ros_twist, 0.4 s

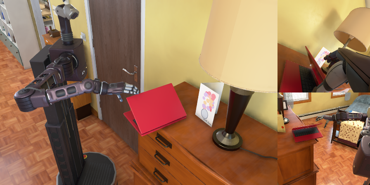R 446 -316 1349, 59 21 -78, 78 9 62, 81, tips 13 -10 103, 17 89 104, 3 90 105, -11 90 102, -24 88 86. Camera 594 -1233 1998, -9 82 -56, 99 11 0

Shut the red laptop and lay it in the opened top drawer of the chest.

twist: {linear: {x: 0.097, y: 0.083, z: 0.001}, angular: {x: 0.41, y: 0.50, z: -0.28}}
gripper: {position: 0.081}
thumb: {thumb_x: 0.000, thumb_y: 0.000, thumb_z: 0.000}
index: {index_x: 0.000, index_y: 0.000, index_z: 0.000}
middle: {middle_x: 0.000, middle_y: 0.000, middle_z: 0.000}
ring: {ring_x: 0.000, ring_y: 0.000, ring_z: 0.000}
little: {little_x: 0.000, little_y: 0.000, little_z: 0.000}
